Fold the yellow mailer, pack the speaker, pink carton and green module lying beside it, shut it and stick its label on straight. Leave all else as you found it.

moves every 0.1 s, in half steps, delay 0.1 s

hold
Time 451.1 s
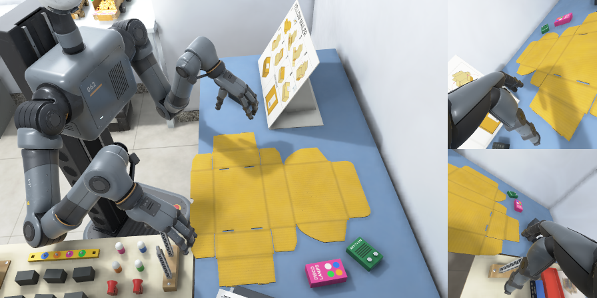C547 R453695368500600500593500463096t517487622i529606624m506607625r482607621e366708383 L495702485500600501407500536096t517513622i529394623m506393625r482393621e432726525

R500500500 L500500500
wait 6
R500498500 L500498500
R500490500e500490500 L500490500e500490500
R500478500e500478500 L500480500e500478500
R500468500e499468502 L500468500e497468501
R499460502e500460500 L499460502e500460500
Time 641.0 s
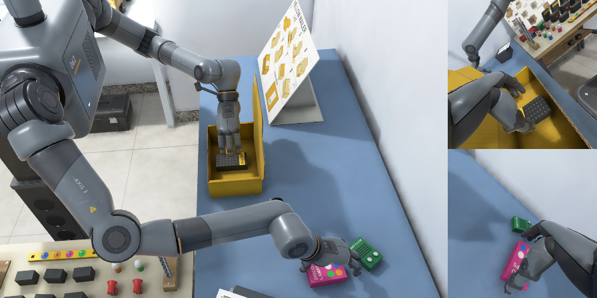C547 R549725358500600501599499515096t517487622i529603625m506607625r482607621e438660348 L487705456500600499494501600061t517492624i527415625m506415624r484414621e419662539

Rt500505501i500497500m500489499r501489500 L476468575497488501500
Ri500503499m500489500r501489500 L484486550497492501500
Rt500504501i500501500m500501500r500496500
Rt500513502i500494501m500502500r500499500
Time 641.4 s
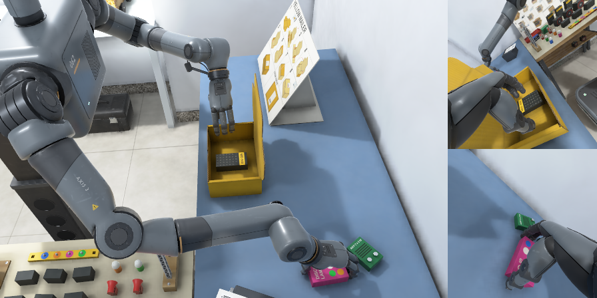C547 R549726358501600500599499515091t517491623i529602624m506596625r483596621e438660348 L482699469501600497486503599061t517492624i527415625m506415624r484414621e411659546

Rt500522503i499488502m500499500r500499500 L502500496502500501500
Rt500525502i499488502m500495500r500496500
Rt500523502r500495501
R500498500t501521502r500494501 L498500508
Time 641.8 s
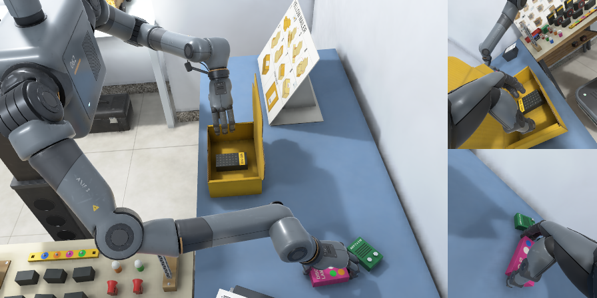C547 R549726358501600500599499515086t517496624i528599625m506598625r483597621e438660348 L483699468500600498486502599061t517492624i527415625m506415624r484414621e412659546

R500480500 L488492541498492499500
R500458500 L476484580496486500500
R499436502 L467480597496484500500
R497430501 L466480599496482500500e414464537
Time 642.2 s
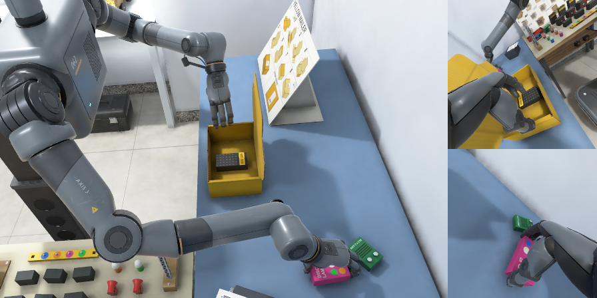C547 R549721358501600501599499515085t517496624i528599625m506598625r483597621e436659345 L479696480501600496480504598061t517492624i527415625m506415624r484414621e399653554

R498456499 L469482598496482500500e414464528
R501488498 L471482597497484501500e418462521
L471482597497484501500
L472484591497484501500
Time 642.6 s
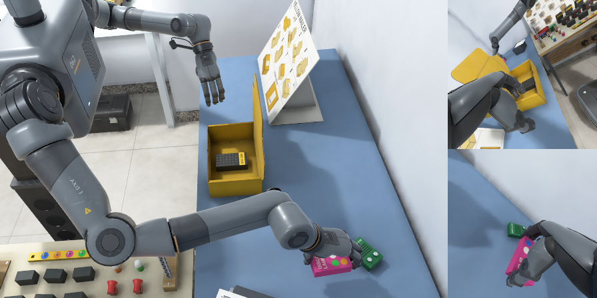C547 R549713358501600500599499515085t517496624i528599625m506598625r483597621e436658343 L473692499502600493469508595061t517492624i527415625m506415624r484414621e384647558

L482490558500490500500
L494496521
L501500503
hold
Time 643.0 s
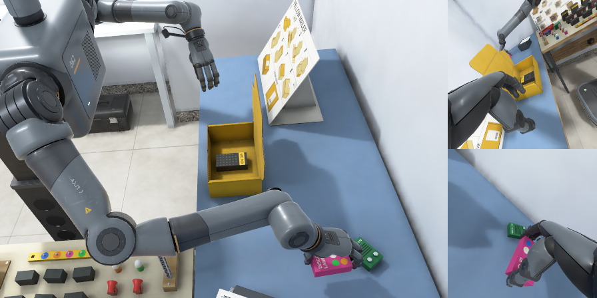C547 R549712358501600501599499515085t517496624i528599625m506598625r483597621e436657343 L468690511504600492462509592061t517492624i527415625m506415624r484414621e374643558

hold
hold
R497498501
R497498501
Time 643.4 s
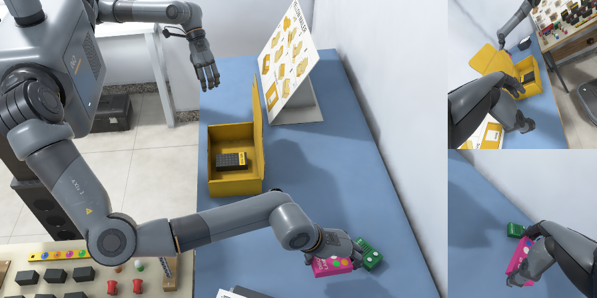C547 R549713358501600501599499515085t517496624i528599625m506598625r483597621e436658343 L469690511503600492462508592061t517492624i527415625m506415624r484414621e375643558

hold
hold
R490464506
R478430518
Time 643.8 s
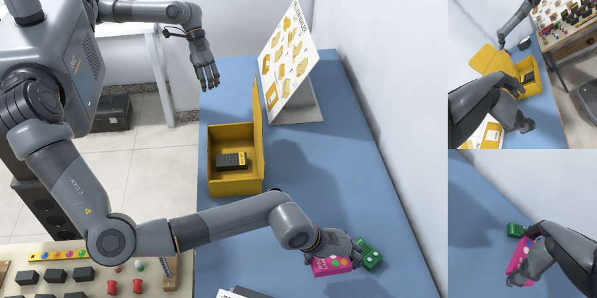C547 R548712358500600501599499515085t517496624i528599625m506598625r483597621e435657342 L469690511503600492462508592061t517492624i527415625m506415624r484414621e375643558

R461430532
R445450546500502500500
R431468557
R422480566
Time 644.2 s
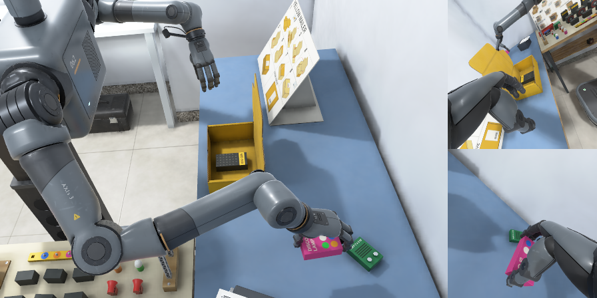C547 R539699366502600500599498513085t517496624i528599625m506598625r483597621e426659338 L469690511503600492462508592061t517492624i527415625m506415624r484414621e375643558

R420484570501502503500
R417486572
R417486572502502501500
R418486571
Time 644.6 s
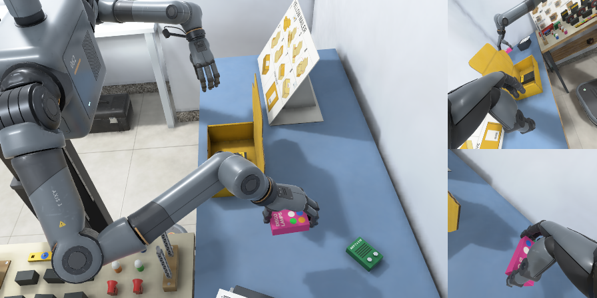C547 R521695381501600501599499512085t517496624i528599625m506598625r483597621e415663338 L469690511503600492462508592061t517492624i527415625m506415624r484414621e375643558

R418484571499502502500
R417484572499502502500
R418486573
R421488572502502501500
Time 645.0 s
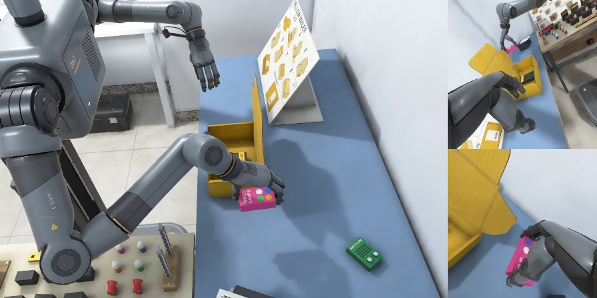C547 R505692394502600500599498510085t517496624i528599625m506598625r483597621e409666340 L469690511503600492462508592061t517492624i527415625m506415624r484414621e375643558

R435494575
R451502580499502502500
R474514588499502502500e529524544
R494526593
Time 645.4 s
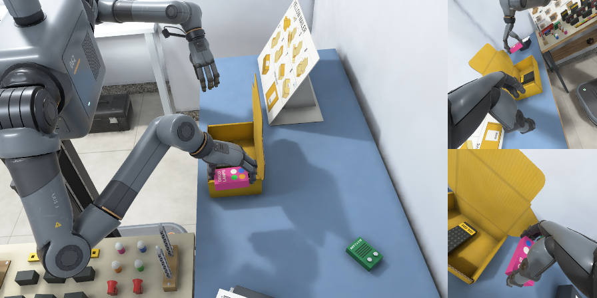C547 R490691413502600500600498508085t517496624i528599625m506598625r483597621e408672348 L468690511503600492462508592061t517492624i527415625m506415624r484414621e375643558

R507534593
R511540590502502501500
R511548572t500519502i500489502
R508558555
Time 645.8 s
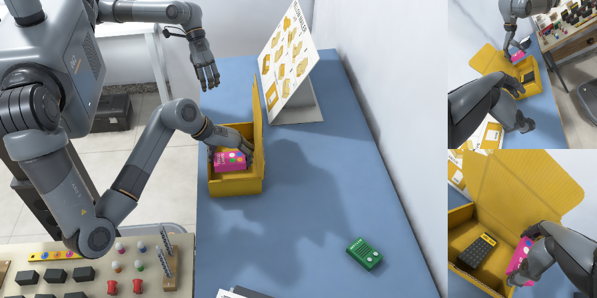C547 R491698431501600500600499507085t517496624i528599625m506598625r483597621e415676359 L469690511503600492462508592061t517492624i527415625m506415624r484414621e375643558

R506566532e504506518
R504572515e496502504
R501574503e489502499
R500572500e489502499
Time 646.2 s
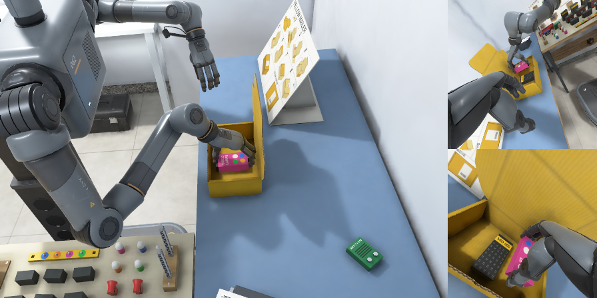C547 R492715440501600500600499507086t517496624i528598625m506598625r483597621e415678364 L469690511503600492462508592061t517492624i527415625m506415624r484414621e375643558

R501556498e493502501
R500536500t500515502i500492502m500497501r500496501e495502502
R498518499500502500500t500505501i500497501m500499500r500499500e497500501
Rt500499500i500501500m500501500r500501500
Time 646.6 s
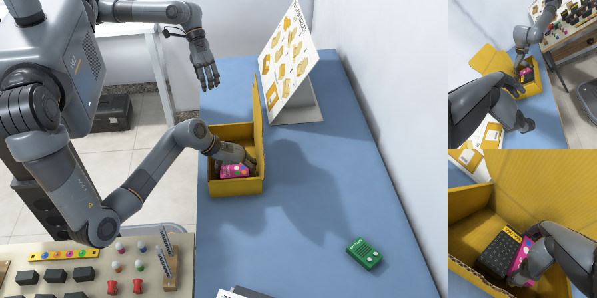C547 R492726440501600501600499507086t516496624i528599625m506598625r483597621e414678364 L469690511503600492462508592061t517492624i527415625m506415624r484414621e375643558

Rt500499500m500501500r500501500
Rt500499500i500501500m500502500r500502500
Rt500499500i500501500m500503500r500502500
Rt500498500i500502500m500504500r500503500
Rr500503500
hold
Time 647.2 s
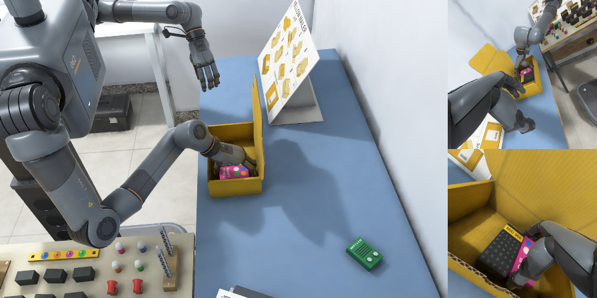C547 R492726440501600501600499506096t516490623i529604624m506602625r483601621e414678364 L469690511503600492462508592061t517492624i527415625m506415624r484414621e375643558

hold
Rt501501500
hold
Ri500498501
hold
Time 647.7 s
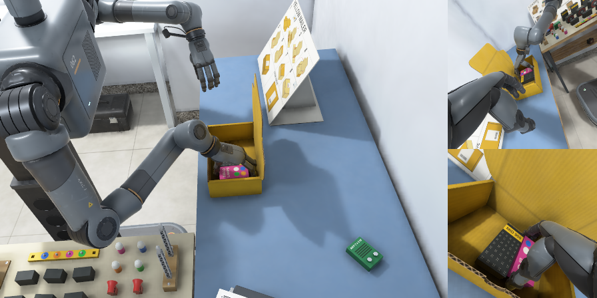C547 R492726440501600501600499506096t517490623i529604624m506603625r482602621e414678364 L469690511503600492462508592061t517492624i527415625m506415624r484414621e375643558

Ri500498501
hold
Rt500501501
hold
Rt500502500
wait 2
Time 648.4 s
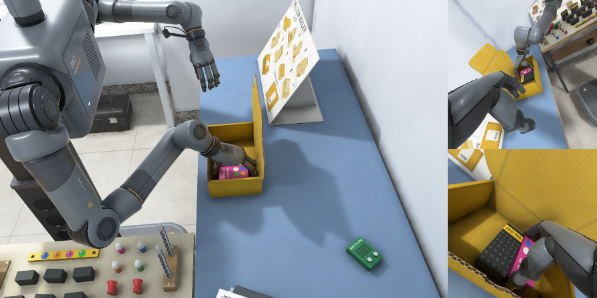C547 R492726440501600500600499506096t517491623i529603624m506603625r482602621e414678364 L469690511503600492462508592061t517492624i527415625m506415624r484414621e375643558

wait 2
Rt500502500
Rt500504500
Rt500504501
hold
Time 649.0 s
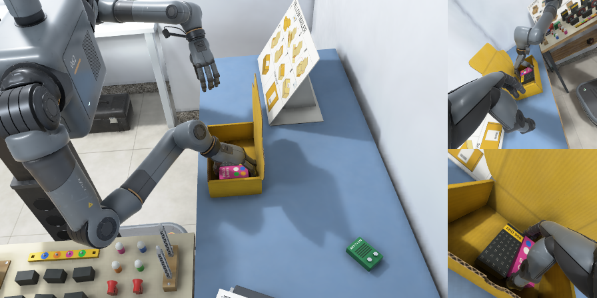C547 R492726440501600501600499506093t517493623i529604624m506603625r482602621e414678364 L469690511503600492462508592061t517492624i527415625m506415624r484414621e375643558

Rt500503501
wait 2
Ri500498500
hold
Rt500502500
hold
